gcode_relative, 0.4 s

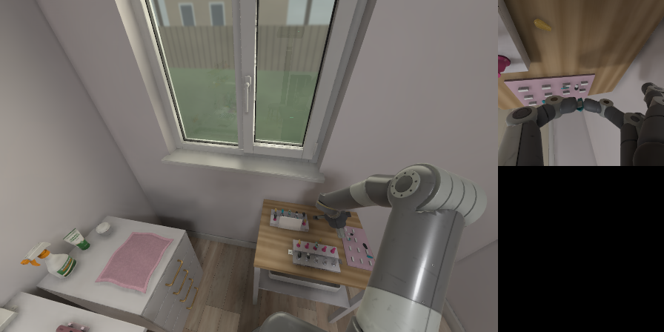R 658 -91 104, 34 -45 -83, 94 21 27, 8, tips 0 -18 158, 30 110 167, 0 13 160, -30 110 168. Base. Camera 21 187 890, 74 28 -62, 35 -94 0

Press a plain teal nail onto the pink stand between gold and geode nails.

G91 G1 X14.4 Y-2.0 Z-58.8 A-12.0 B-2.3 C8.2 S0.0
